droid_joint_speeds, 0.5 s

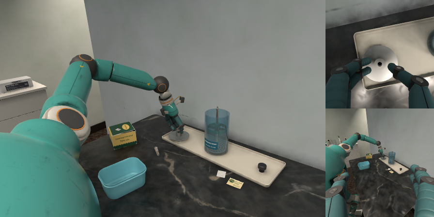R joints 64 56 26 106 129 -93 63, 429 -216 360, 1 98 -22, 100 0 2, 126, tips 0 -75 146, 12 74 147, -12 74 147. L joints 81 114 -74 94 -77 50 -73, 489 593 51, 31 8 -95, 24 -97 -1, 35, tips 0 26 146, 12 -26 146, -12 -26 147. Torso joints 344. Base. Camera 217 -264 508, 22 90 -37, 96 -26 -6

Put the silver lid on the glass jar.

[0.00, 0.00, 0.00, 0.00, 0.00, 0.00, 0.00, 0.00, 0.000, 0.000, 0.000, 0.000, 0.000, 0.000, 0.000, 0.000, 0.000, 0.00, -0.14, 0.02, -0.17, 0.05, 0.18, -0.08, 0.87, 0.000, -0.018, -0.002, 0.000, 0.011, 0.000, 0.000, 0.014, 0.000, 0.000, 0.000, 0.000, 0.000]
